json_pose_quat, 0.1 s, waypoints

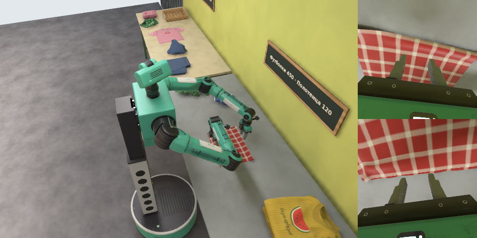R 455 10 879, 6 0 -100, 0 -100 0, 46. L 671 10 883, -10 0 -100, 0 -100 0, 47. Base. Camera -23 -1190 2297, 13 73 -68, 97 -23 -6
{"right": {"position": [0.455, 0.010, 0.879], "rotation": [0.000, 1.000, -0.001, 0.028], "gripper": 0.046}, "left": {"position": [0.671, 0.010, 0.883], "rotation": [0.002, -0.999, -0.001, 0.049], "gripper": 0.047}, "base": [0.000, 0.000, 0.000]}

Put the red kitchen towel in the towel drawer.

{"right": {"position": [0.454, 0.011, 0.869]}, "left": {"position": [0.672, 0.011, 0.873], "rotation": [0.002, -0.999, 0.005, 0.047]}, "base": [0.000, 0.001, 0.000]}
